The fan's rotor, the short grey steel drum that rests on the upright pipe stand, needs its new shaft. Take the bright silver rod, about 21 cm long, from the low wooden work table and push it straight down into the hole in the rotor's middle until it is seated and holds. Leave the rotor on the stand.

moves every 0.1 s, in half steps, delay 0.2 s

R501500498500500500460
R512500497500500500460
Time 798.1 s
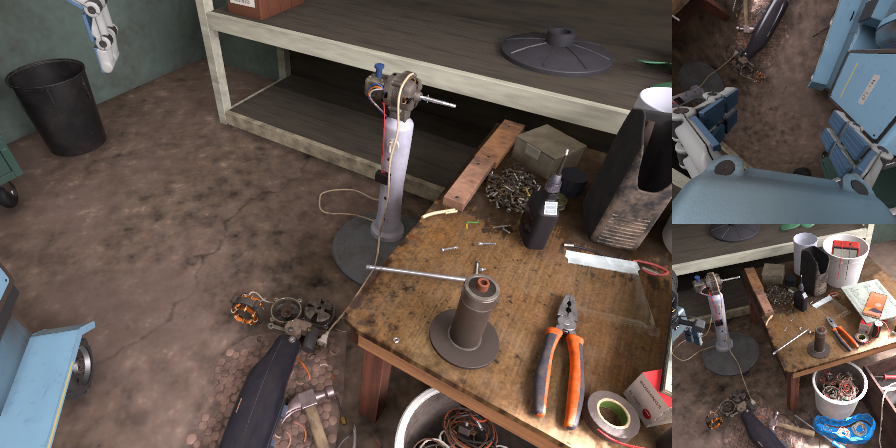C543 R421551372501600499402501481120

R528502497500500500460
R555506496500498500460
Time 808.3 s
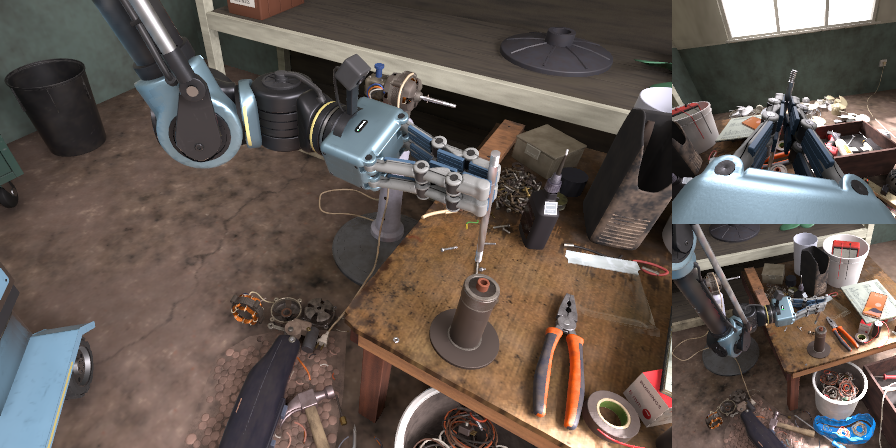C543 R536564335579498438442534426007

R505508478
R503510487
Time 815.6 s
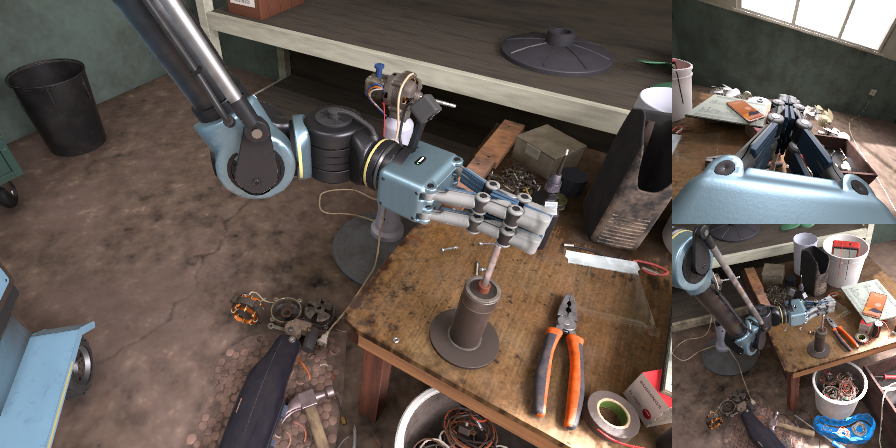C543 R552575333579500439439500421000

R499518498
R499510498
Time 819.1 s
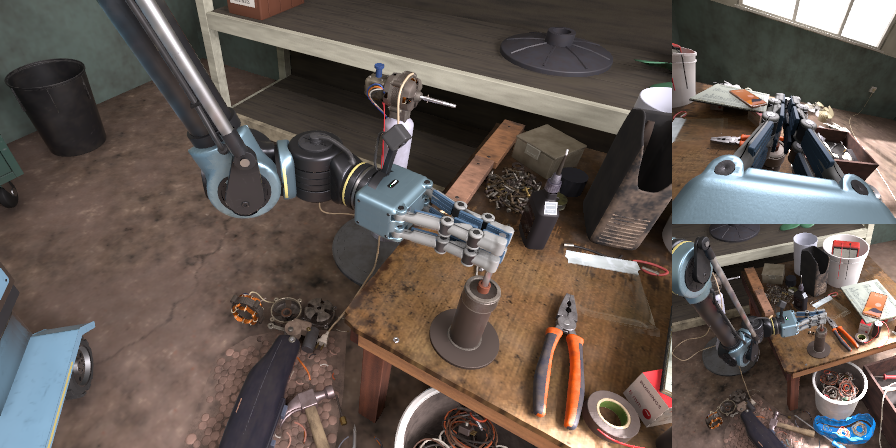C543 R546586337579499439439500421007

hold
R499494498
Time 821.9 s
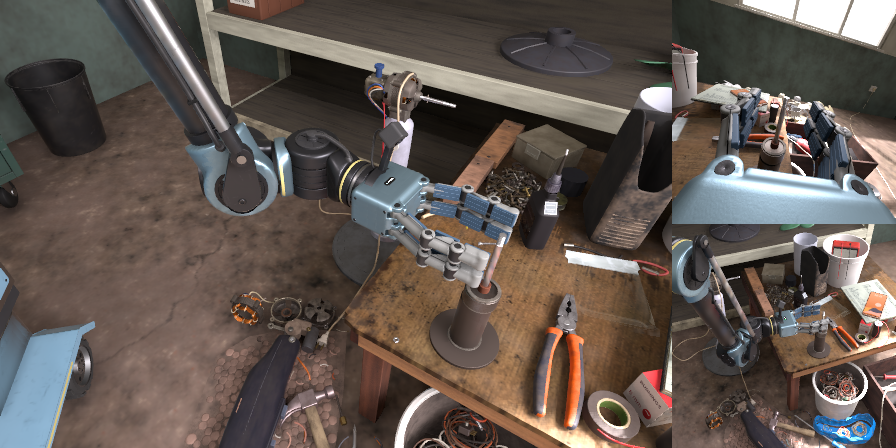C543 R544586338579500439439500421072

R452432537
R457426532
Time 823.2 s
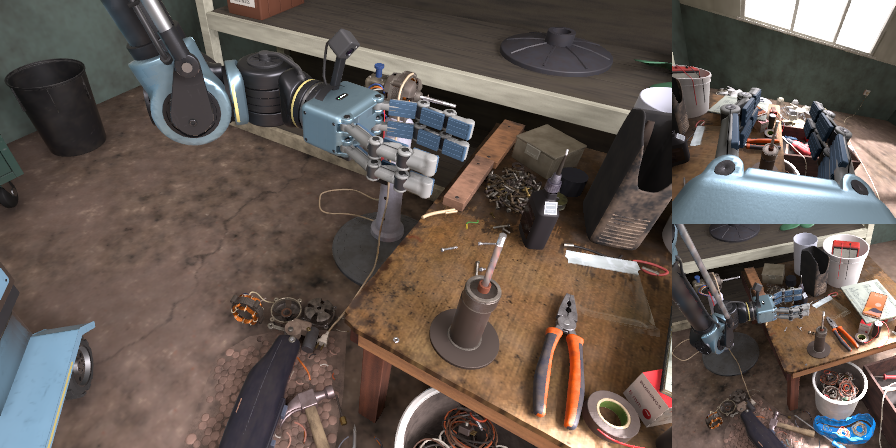C543 R530564350579500439439500421072

R560512453
R572518444
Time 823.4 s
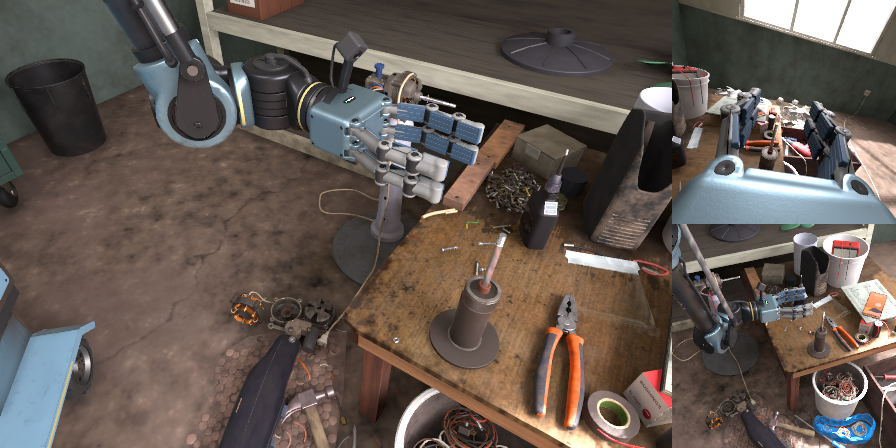C543 R533564347579500439439500421072

R572524444500498500460
R561530451500500500460
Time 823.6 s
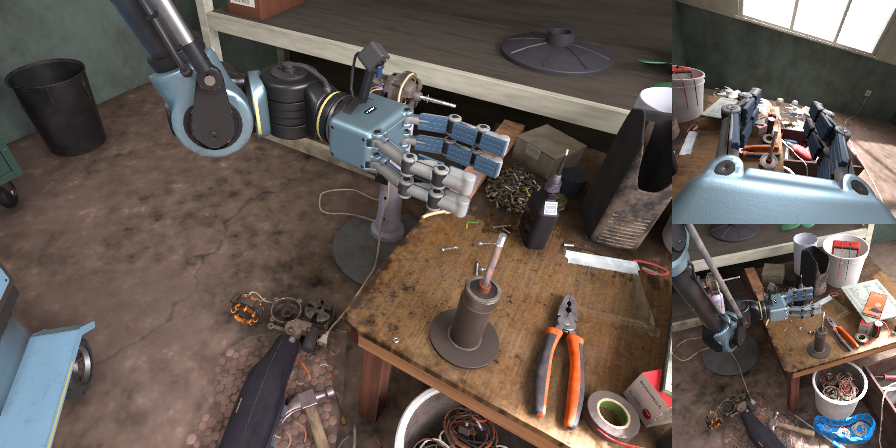C543 R540566342579500438438500421065

R546534463500500500468
R527532478
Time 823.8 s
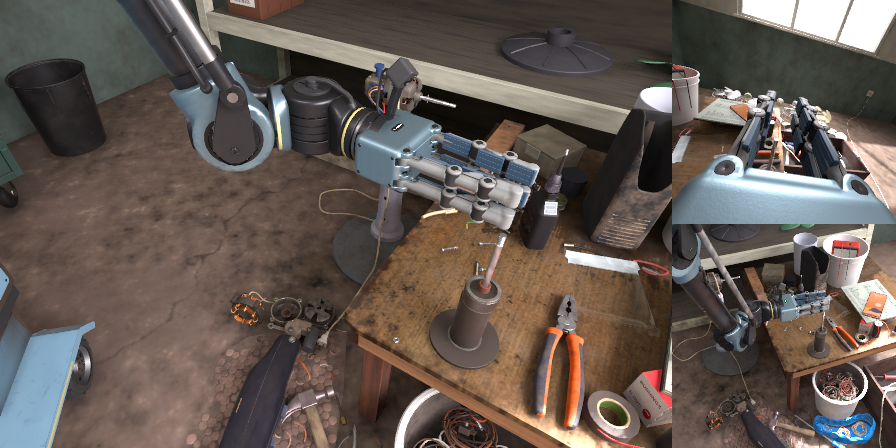C543 R547568336579500439439500421026

R513526488
R505520495
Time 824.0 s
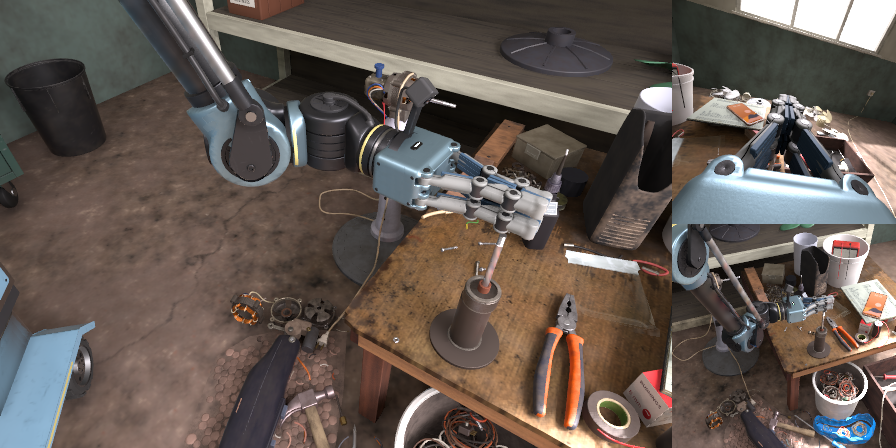C543 R551572333579500438438500421000

R501518498
R500518500
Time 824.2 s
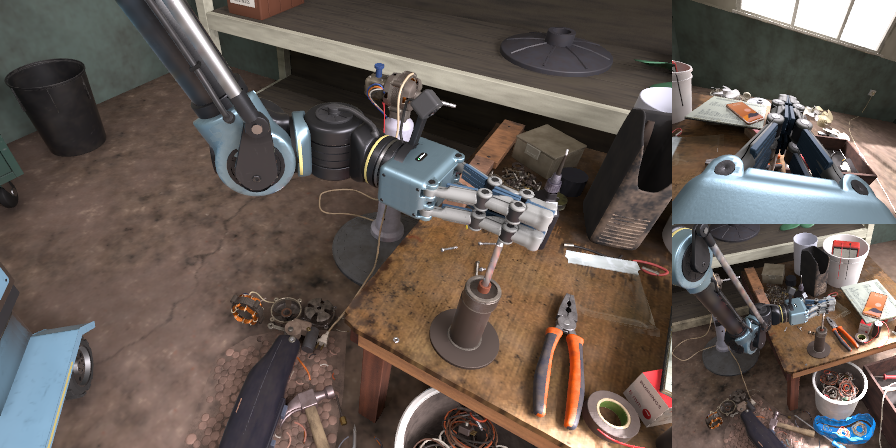C543 R552574332579500439439500421000

R500520500
R500526500
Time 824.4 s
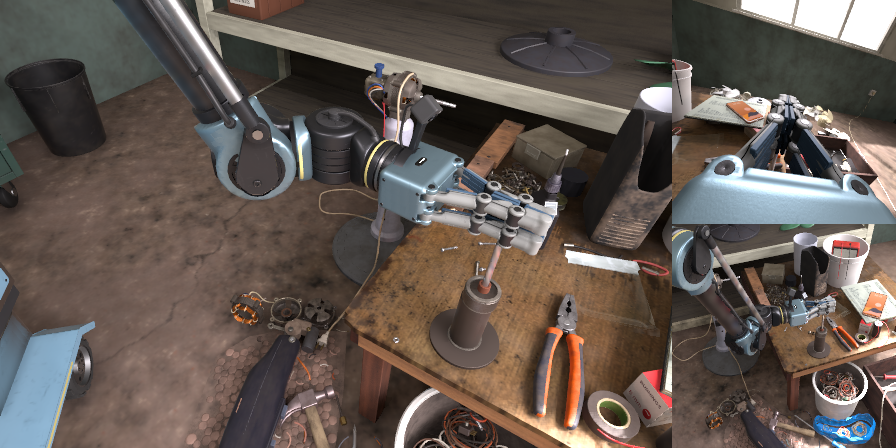C543 R552575332579499439439500421000

R500532500
hold
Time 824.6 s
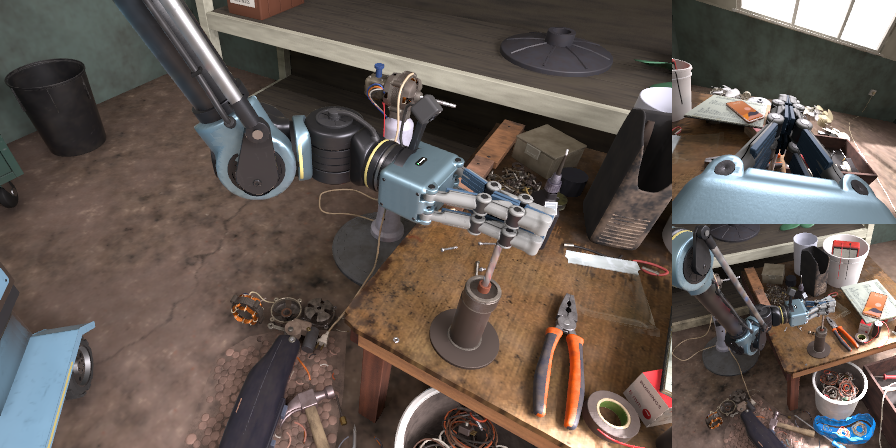C543 R552575332579500439439500421000

hold
hold
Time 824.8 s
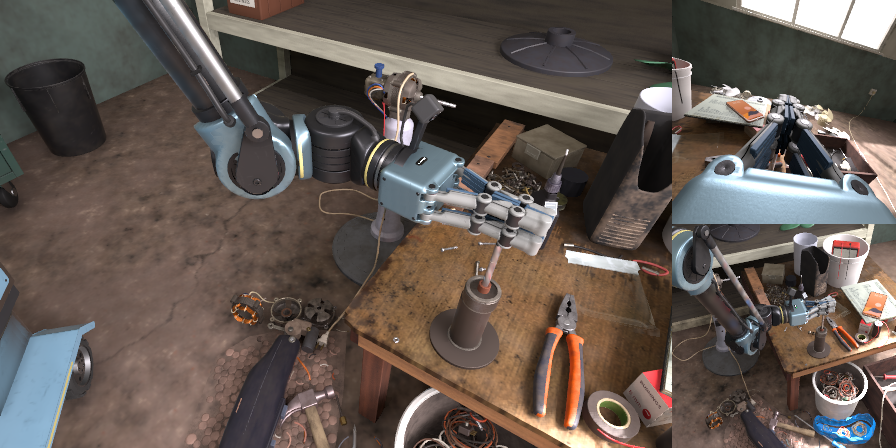C543 R552575332579501439439500421000

R500534500
hold
R500536500
R502504499500500500500
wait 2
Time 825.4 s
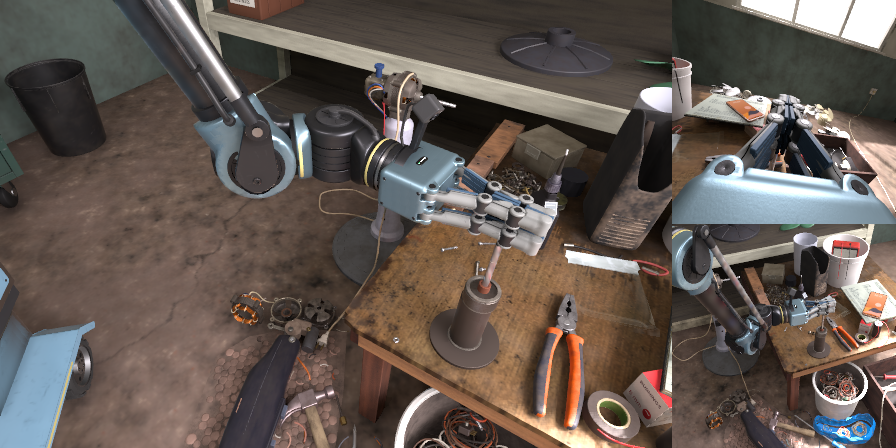C543 R552575332579501439439500421000

hold
hold
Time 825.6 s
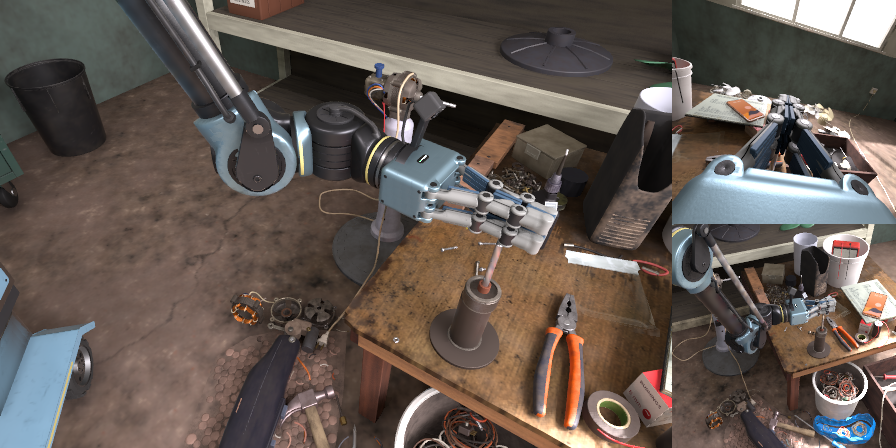C543 R552575332579502439439500421000

R500500500
R498496501499500498500
R498494501
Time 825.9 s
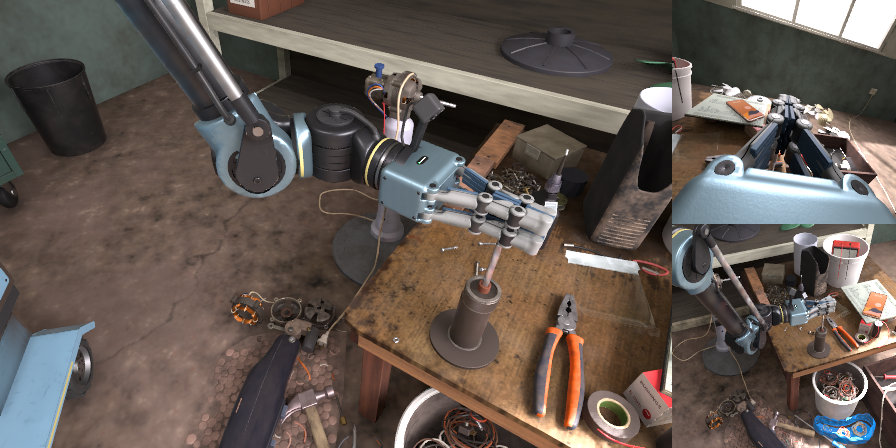C543 R552575332579501439439500421000

R500496500
hold
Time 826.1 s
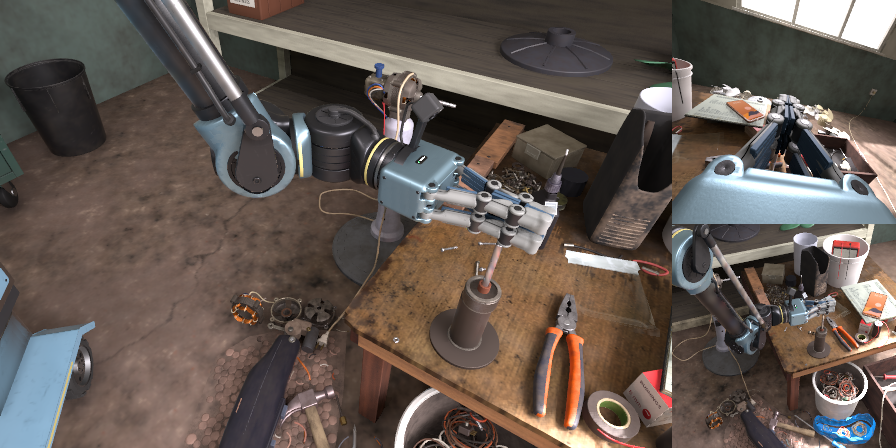C543 R552575333579500439439500421000

hold
hold
R499500498500500500522
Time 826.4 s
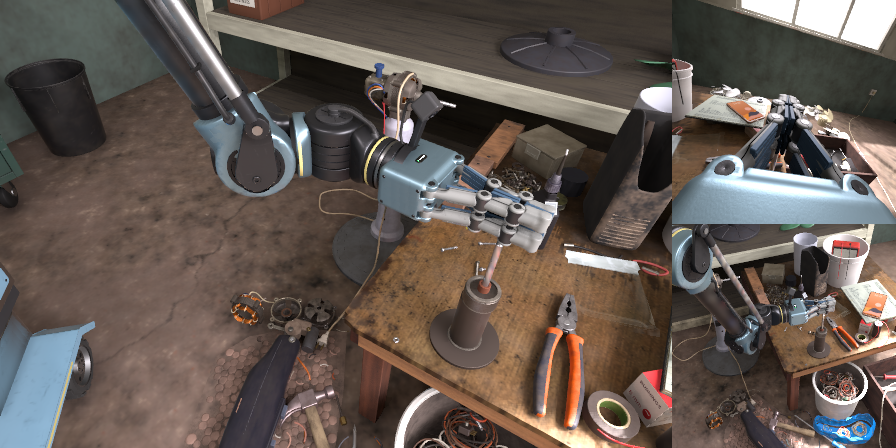C543 R552575333579500439439500421000

hold
hold
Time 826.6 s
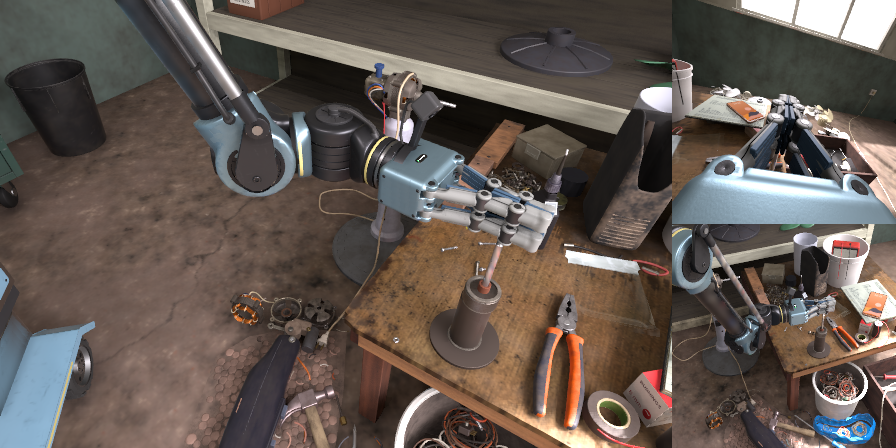C543 R552575333579500439439500421000

R502500499
R500504500
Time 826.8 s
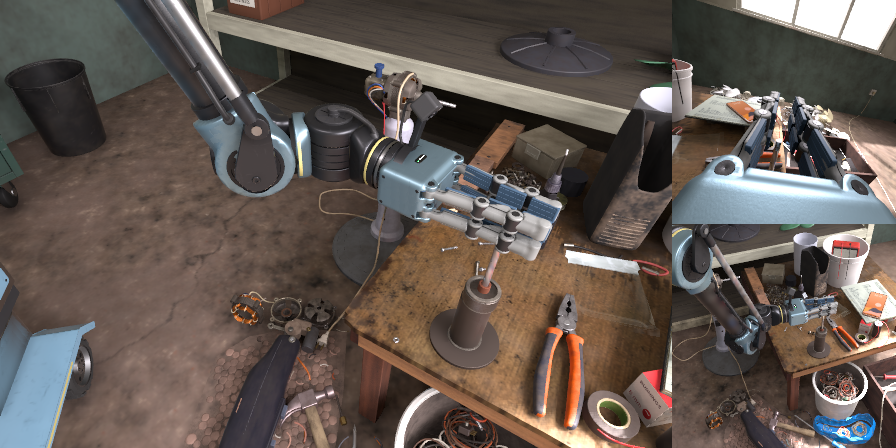C543 R552575333579500439439500421022

R497510503
R489522507
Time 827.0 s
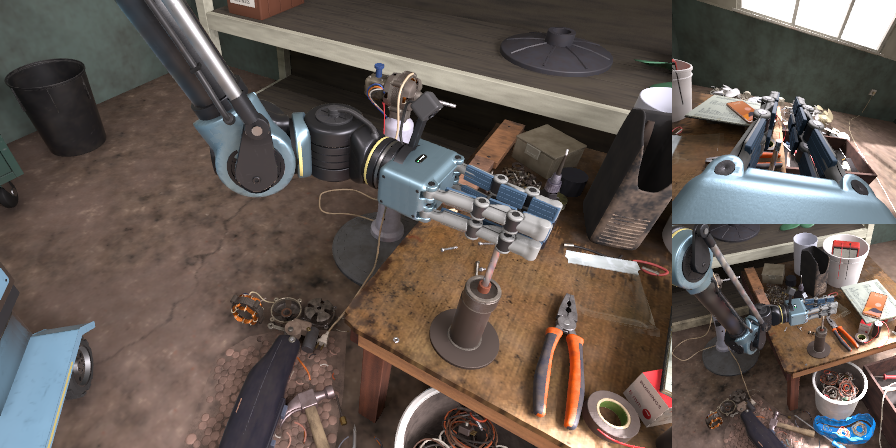C543 R552575333579500439439500421022

R483534513
R479542516
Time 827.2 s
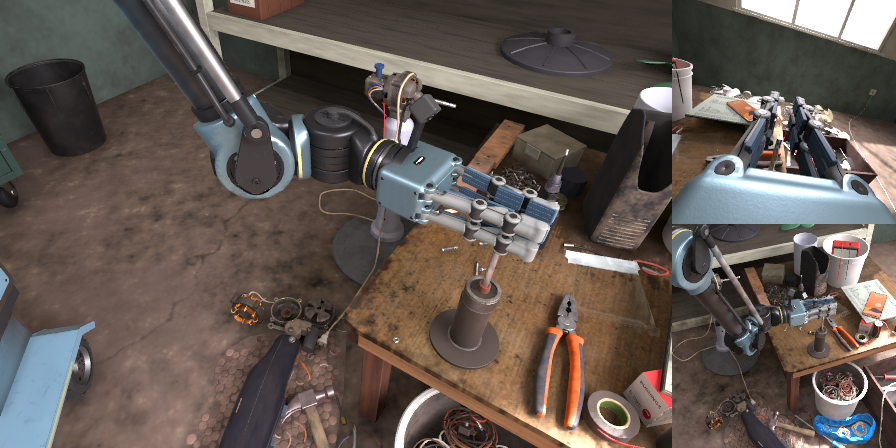C543 R552576333579500439439500421022

R479542516
R483536513
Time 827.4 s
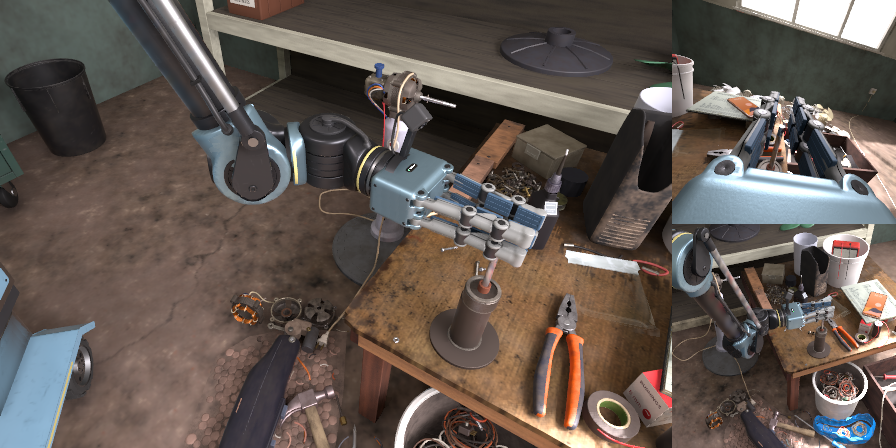C543 R550580335579500439439500421022

R487526507
R494514502
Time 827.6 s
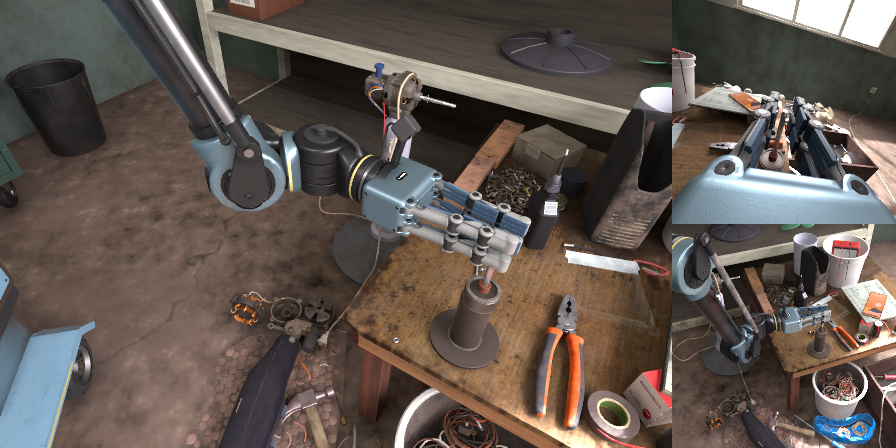C543 R548583336579500439439500421022

hold
hold
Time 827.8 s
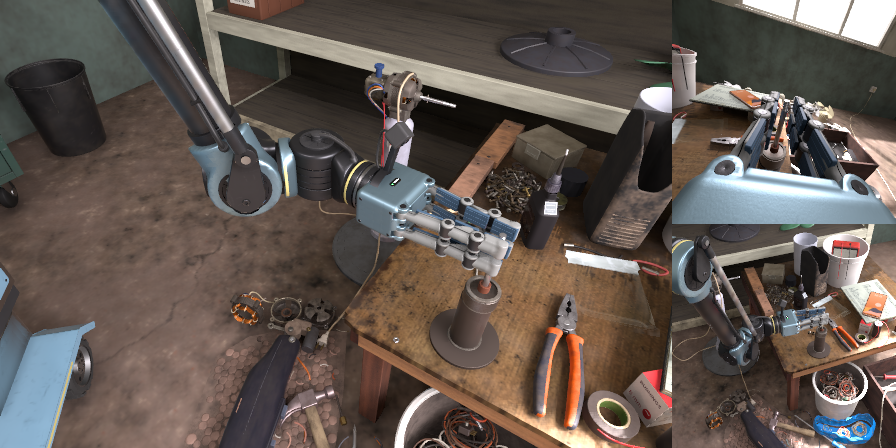C543 R546586337579500439439500421022

R500500500
hold
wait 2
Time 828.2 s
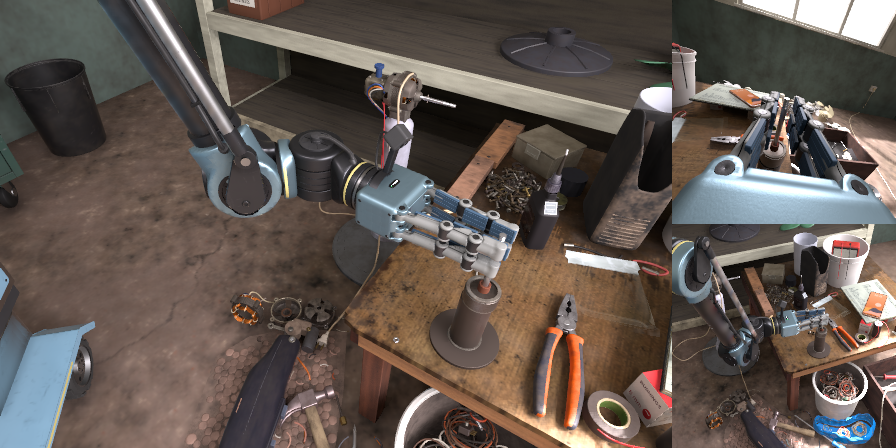C543 R546586337579500439439500421022

R499500498500500500478
hold
hold
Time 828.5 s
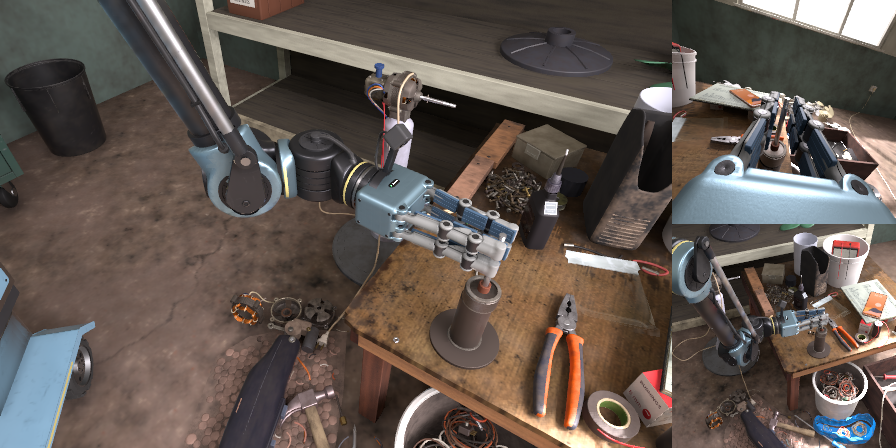C543 R546586337579500439439500421022

hold
hold
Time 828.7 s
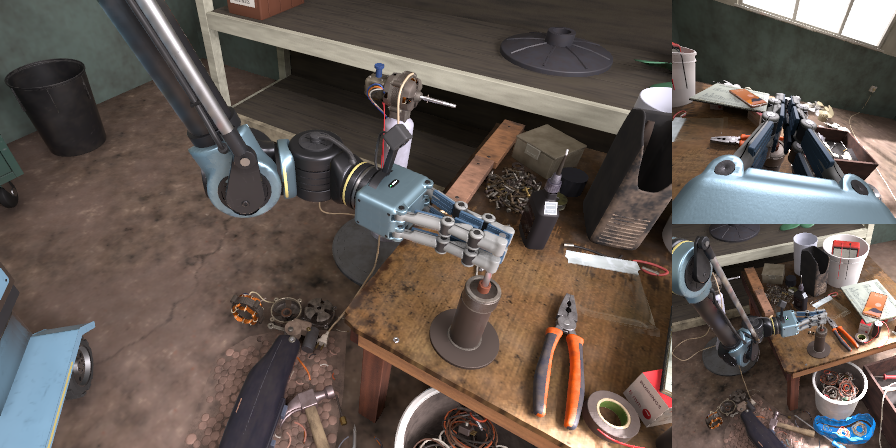C543 R546586337579500439439500421007

hold
R501496498
R501492498
R502492499
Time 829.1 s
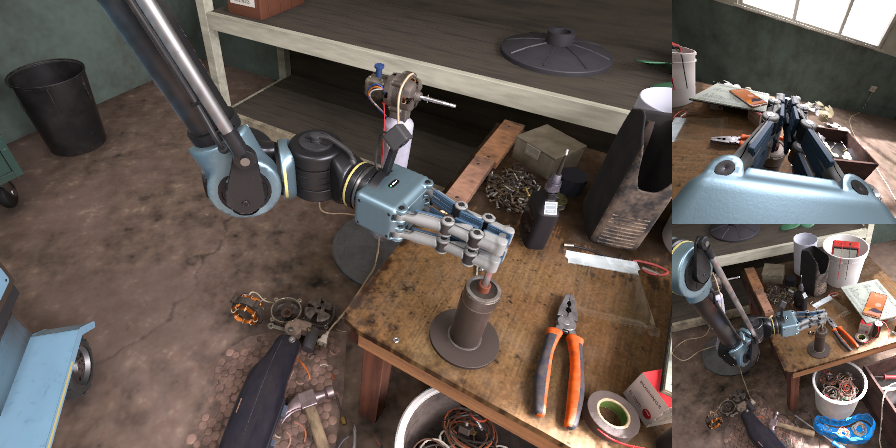C543 R546587337579500439439500421007

R500494500
hold
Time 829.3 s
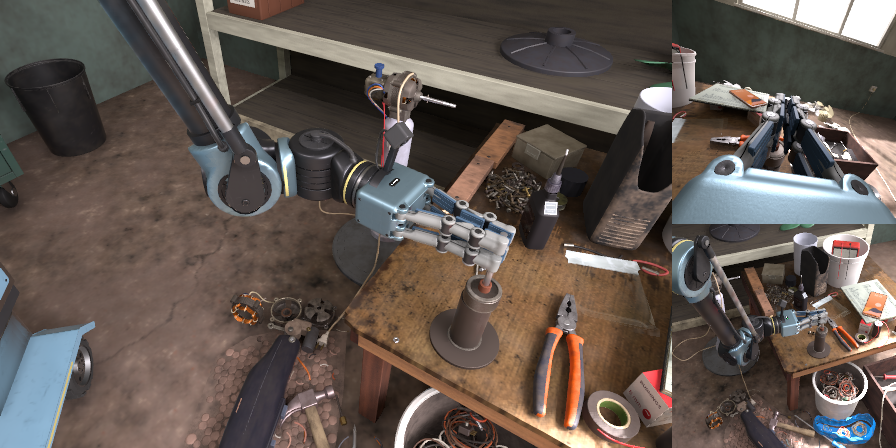C543 R546586337579500439439500421007

hold
hold
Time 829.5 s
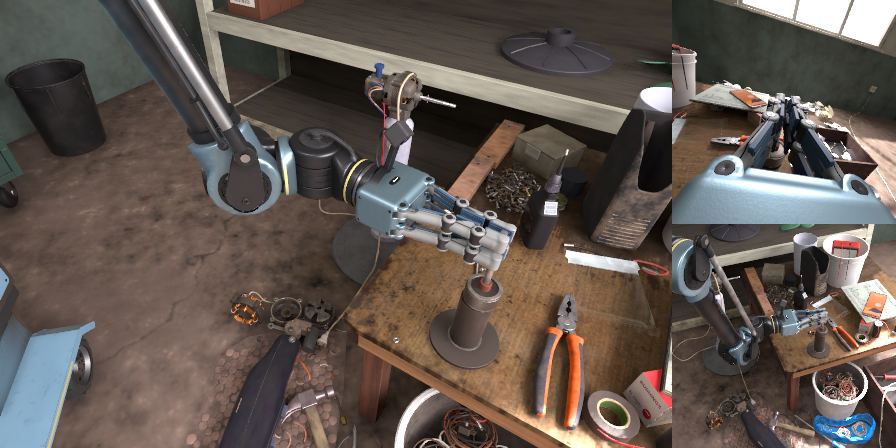C543 R546585337579500439439500421007

R500502500
R500506500
R501506498
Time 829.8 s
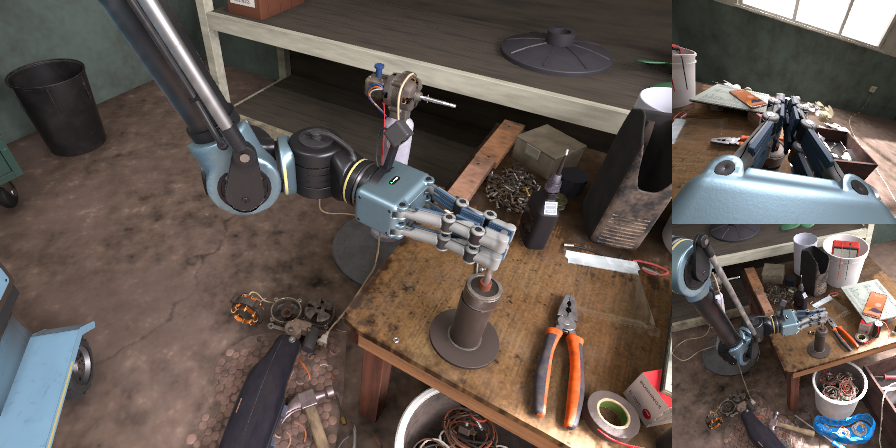C543 R546585337579500439439500421007

R501506498
hold
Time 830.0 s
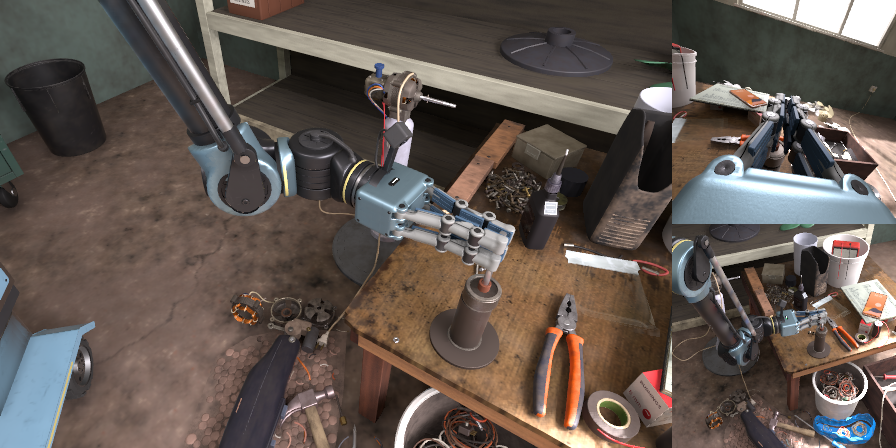C543 R546586337579500439439500421007

hold
R499500502
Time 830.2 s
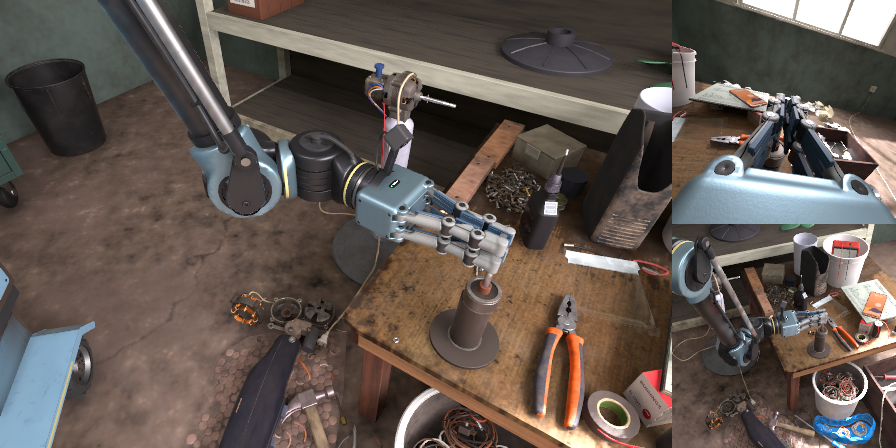C543 R546587337579500439439500421007

R499500504
R499500504
hold
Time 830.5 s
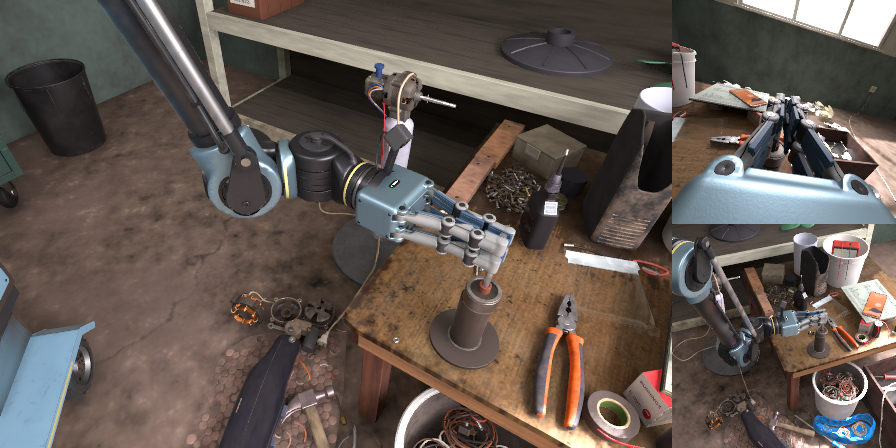C543 R546587337579500439439500421007

hold
R500500500502500499540
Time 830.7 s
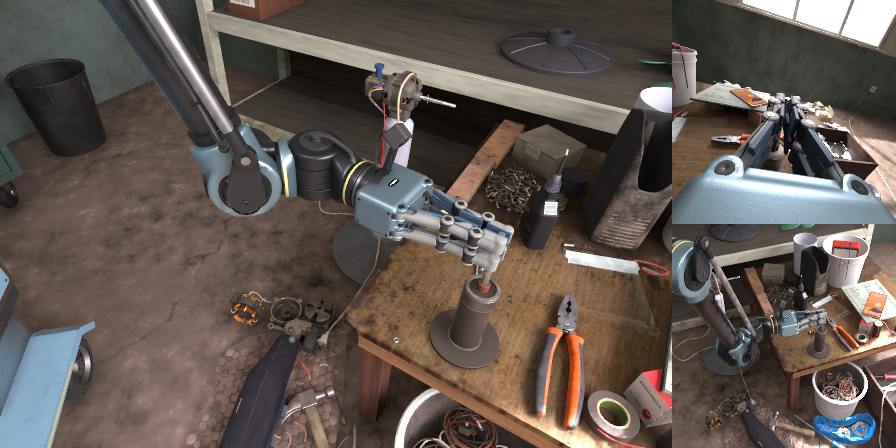C543 R546587338579500439439500421007

R500500500502500499540
R500500500500500500540
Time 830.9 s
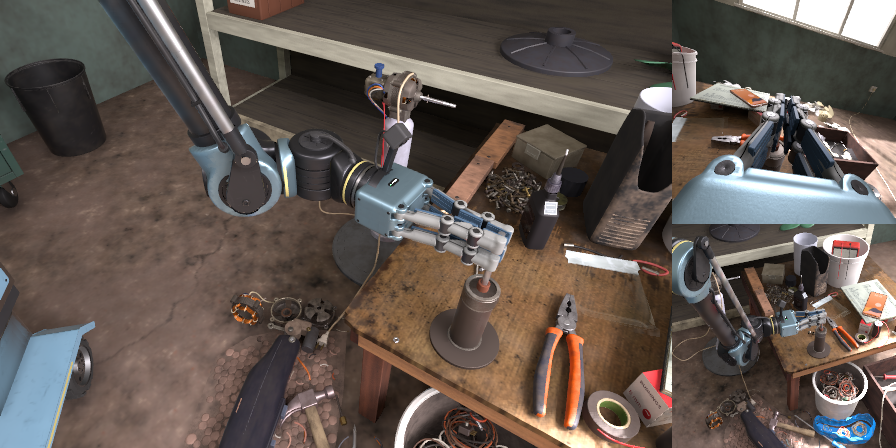C543 R546587338579500439439500421007

R502502499500500500540
R502502499500500500523
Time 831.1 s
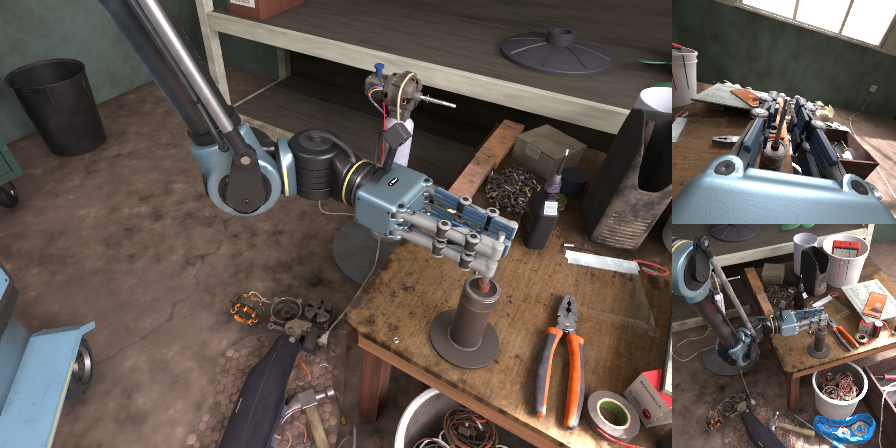C543 R546587338579500439439500421039

hold
R499498498
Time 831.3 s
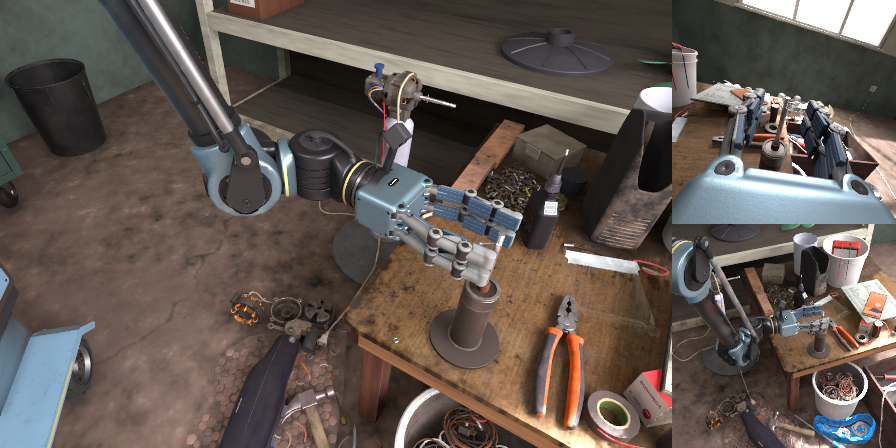C543 R546587338579500439439500421071

hold
R496498501
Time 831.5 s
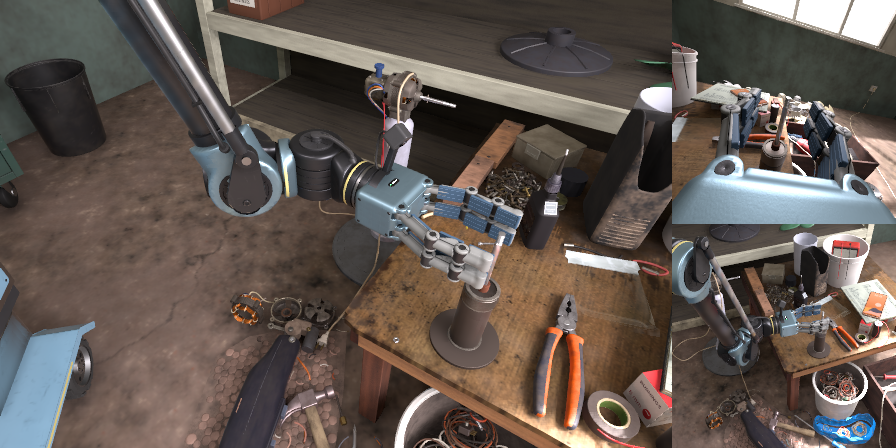C543 R546587338579500439439500421072

R488494509
R474482519
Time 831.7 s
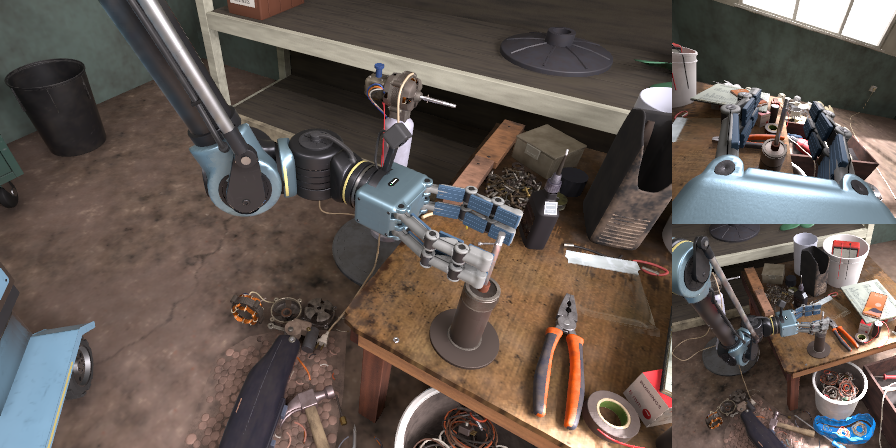C543 R546587338579500439439500421072

R462466529
R454448537
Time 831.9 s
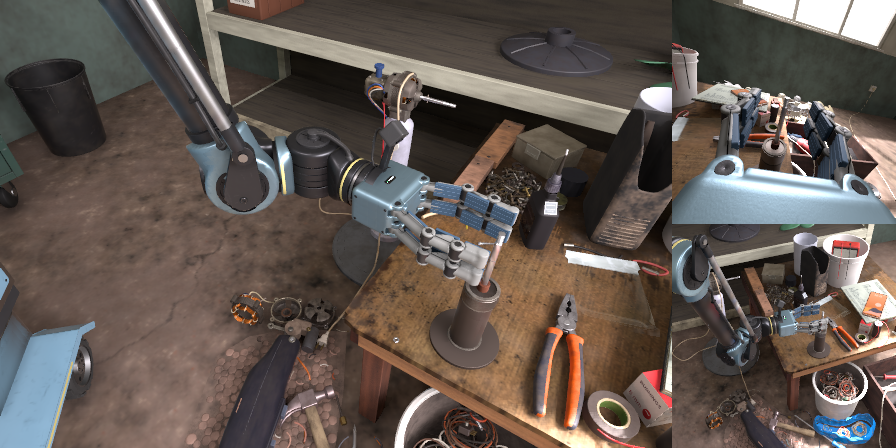C543 R544586339579500439439500421072

R452432537
R455428533
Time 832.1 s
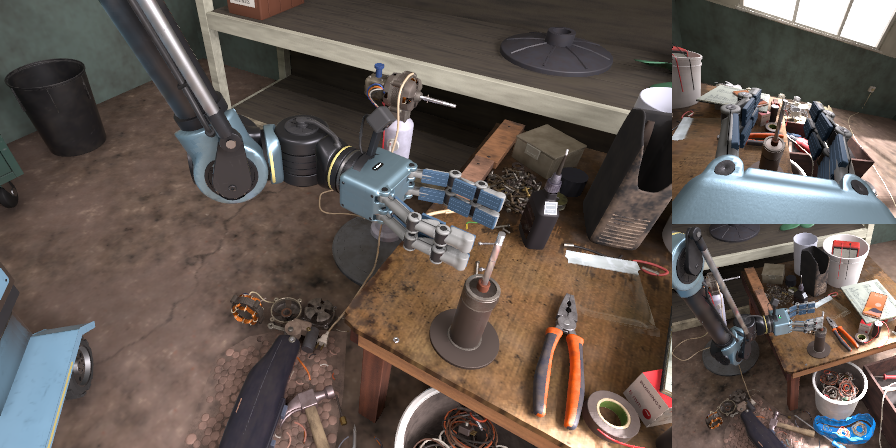C543 R540582343579500439439500421072

R465432526
R477446516
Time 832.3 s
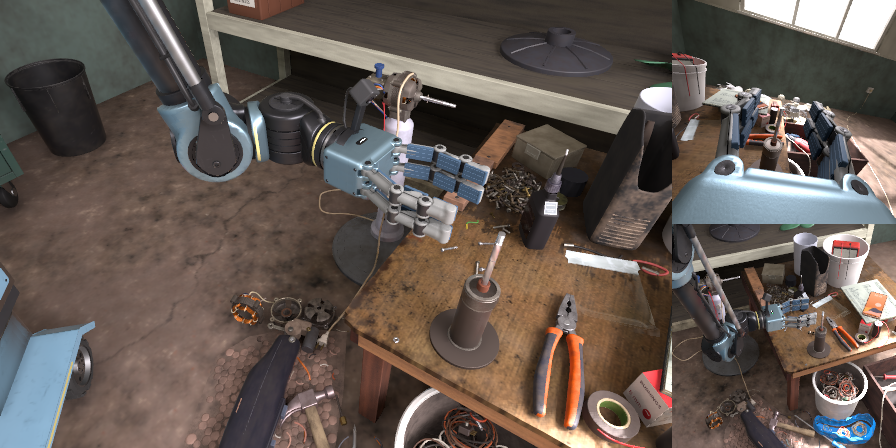C543 R535575347579500439439500421072

R487462512
R493478506
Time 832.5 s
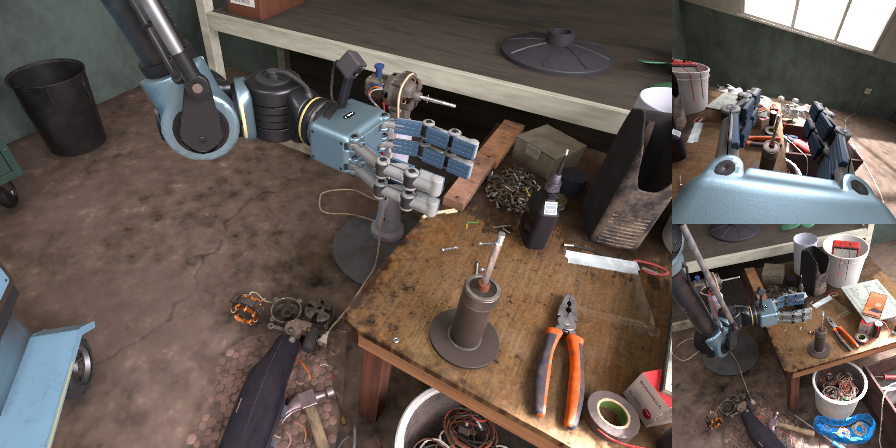C543 R532570348579500439439500421072

hold
R499498498
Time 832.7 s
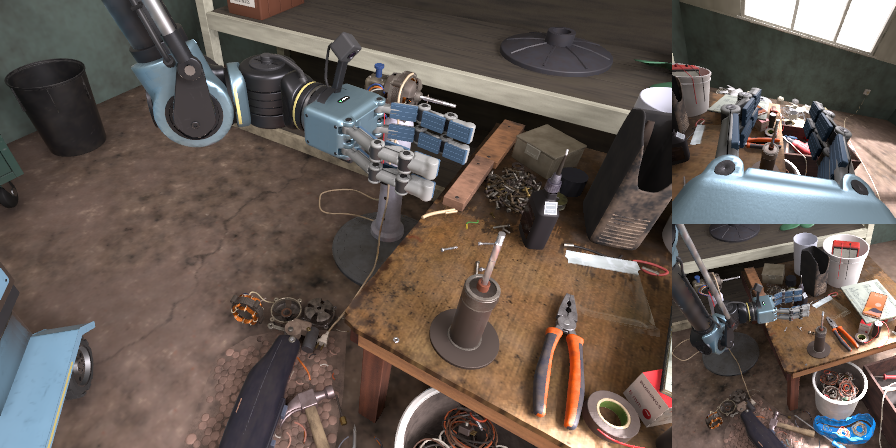C543 R531565350579500439439500421072

hold
hold
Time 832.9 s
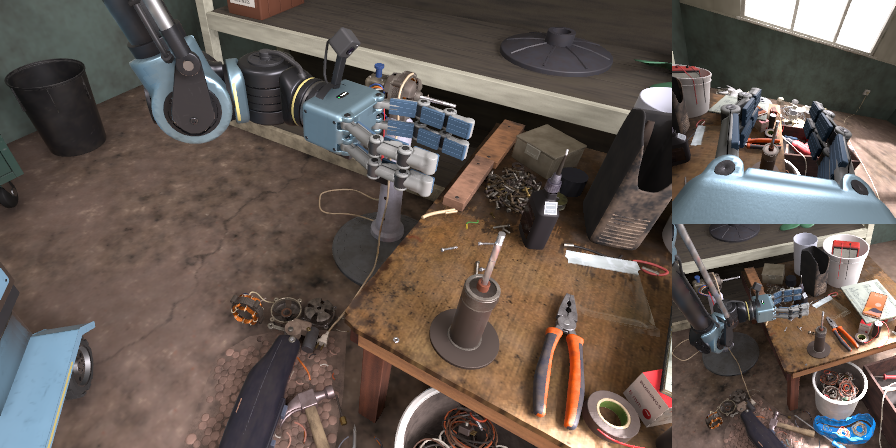C543 R530564350579500439439500421072

hold
hold
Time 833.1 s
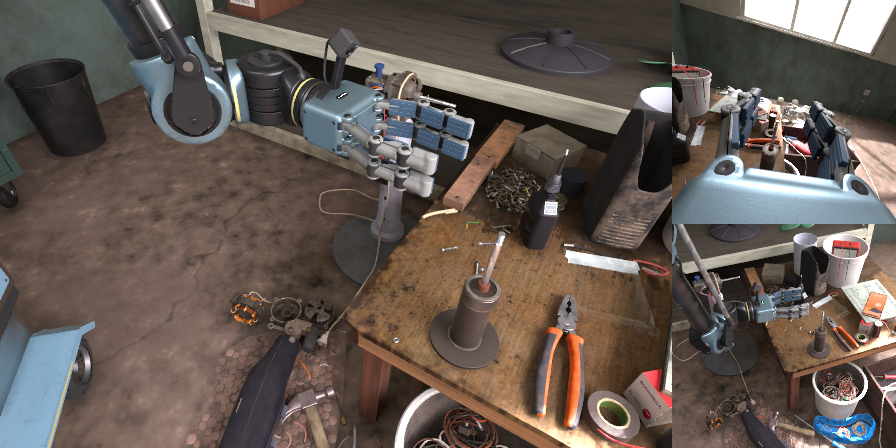C543 R530564350579500439439500421072

hold
hold
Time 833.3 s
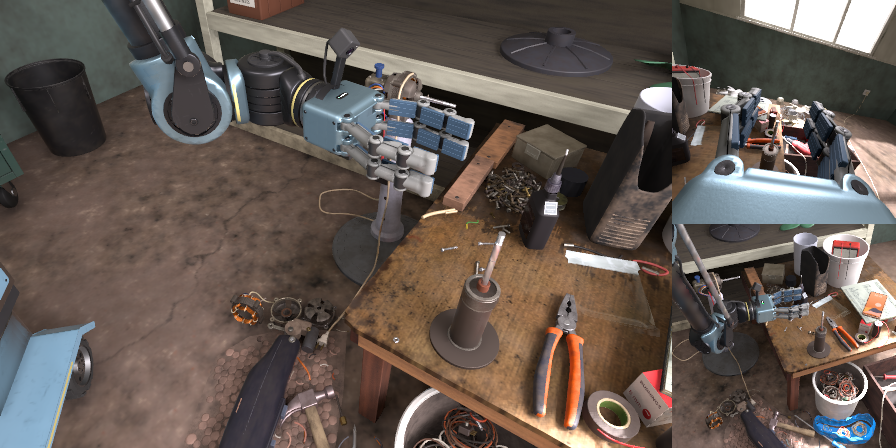C543 R530564350579500439439500421072

hold
hold
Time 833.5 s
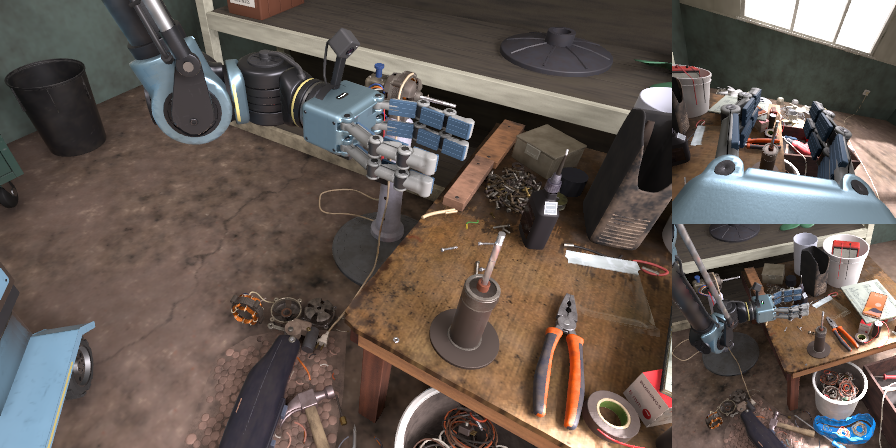C543 R530564350579500439439500421072

done
